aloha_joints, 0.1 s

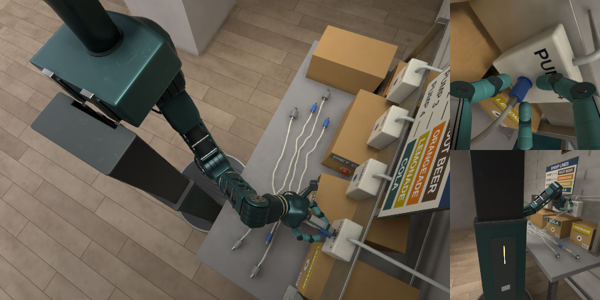R joints 114 20 113 48 -105 42, -5 -524 259, 0 -89 -46, -86 -23 45, 40, tips 0 -30 153, 22 13 152, -25 14 152. Torso joints 716. Base. Camera -121 -365 1028, 23 26 -94, 50 -86 -11
[1.984, 0.357, 1.974, 0.843, -1.826, 0.730, 0.27, 0.000, -0.030, 0.153, 0.022, 0.013, 0.152, -0.025, 0.014, 0.152, 0.716, 0.000, 0.000, 0.000]

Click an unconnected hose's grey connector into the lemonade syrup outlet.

[2.005, 0.339, 2.084, 0.855, -1.878, 0.821, 0.27, 0.000, -0.028, 0.153, 0.024, 0.014, 0.152, -0.024, 0.014, 0.152, 0.716, 0.000, 0.000, 0.000]
